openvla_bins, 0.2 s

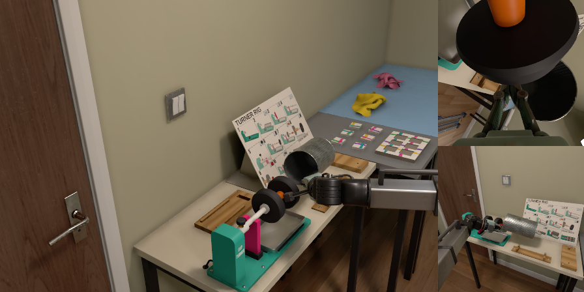R 283 120 1460, -7 -1 100, -34 -94 -3, 6. Camera 915, -5 -89 -45

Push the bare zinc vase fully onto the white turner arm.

122 154 133 135 134 122 0
